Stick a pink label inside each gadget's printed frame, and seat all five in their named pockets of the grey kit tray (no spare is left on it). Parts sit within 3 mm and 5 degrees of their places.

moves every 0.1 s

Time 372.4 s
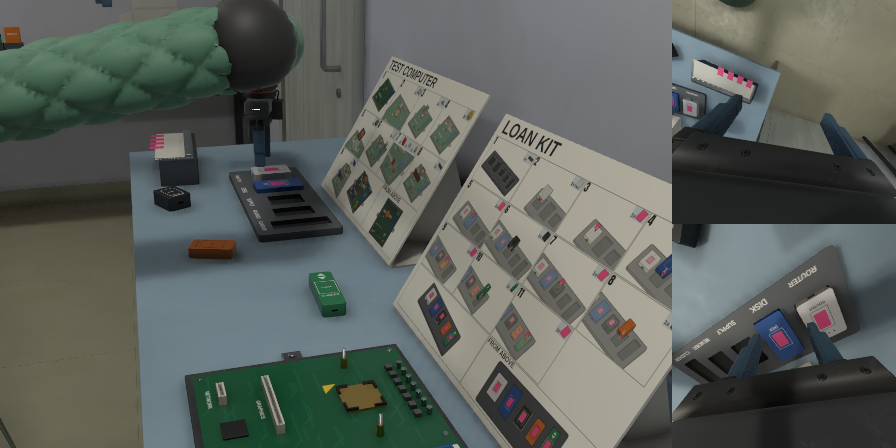C521 R459595594500600500512500599064e470520469 L365525669500600500459500591110e240488669

R469492512500539500500
R469493512500539500500
R468494513501540500500
R467495513501540500500e491488525
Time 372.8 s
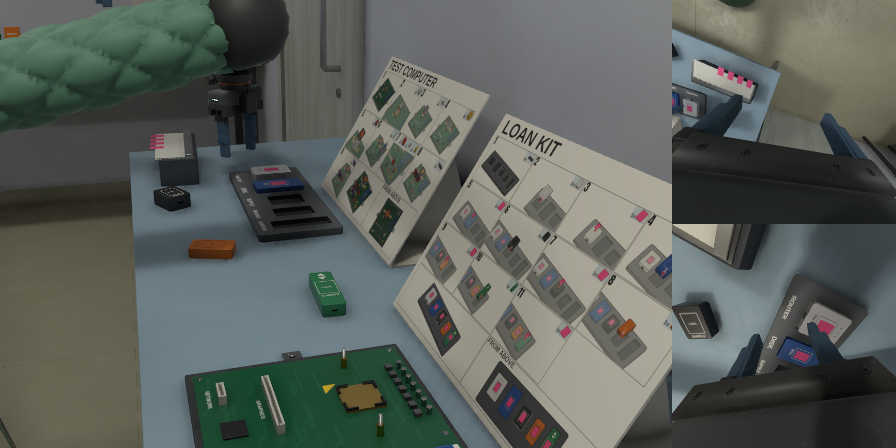C521 R446593600500600500565500576064e467515477 L365525669500600500459500591110e240488669

R469494513500539500500e490486525
R468493513500540500500e489487526
R468494513500541500500e489489526
R469495513501540500500e488488525
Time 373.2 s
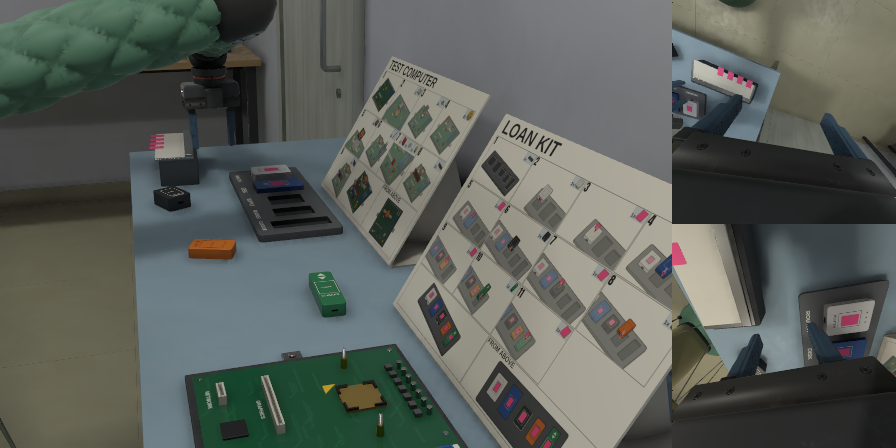C521 R433591606500600500596500527064e462508486 L365525669500600500459500591110e240488669

R468495513501540500500e486487527
R468495513500540500500e485487527
R468494513500539500500e484487528
R468494513501540500500e483485527
